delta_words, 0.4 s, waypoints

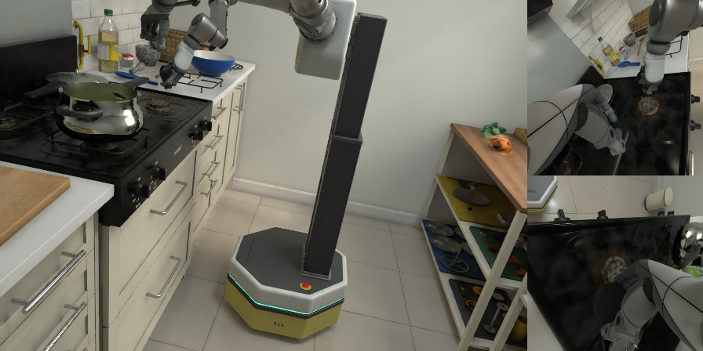R -313 387 1676, -66 64 40, 4 56 -83, 73, tips 11 5 134, 26 96 135, 7 93 136, -11 46 60. L -304 251 1428, 1 100 1, 61 0 -79, 6, tips 17 -35 123, 18 -67 124, 7 -47 80, -11 -44 71. Base. Camera 1408, 6 40 91, 99 -15 0

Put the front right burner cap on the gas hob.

R left 6 near 13 tipnear 5 cw 1 tipright 8 close 15t497509500i499493500m500497499r500500501 L right 1 up 3 near 17 cw 2 tipleft 1 open 1t501500500i500501499m500500500r500500500 B500500500
